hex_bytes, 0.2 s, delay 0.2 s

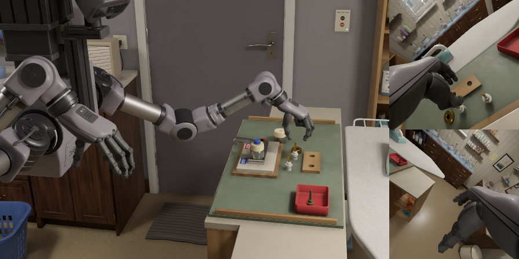R -211 510 1012, 0 100 0, 98 0 -21, 96, tips 15 -12 123, 26 105 124, 5 106 125, -16 106 122, -40 102 103. L 331 802 1761, 7 100 -2, -96 8 27, 38, tips 15 -21 124, 23 -73 125, 5 -73 125, -11 -40 66, -27 -38 59. Base. Camera 927, -2 40 92, 100 4 0

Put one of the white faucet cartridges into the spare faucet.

80080080080080080000080080080080080080080080080080080080080080080079E81D8A38008008009B5800800800800800800800800800800800800800800800800800800
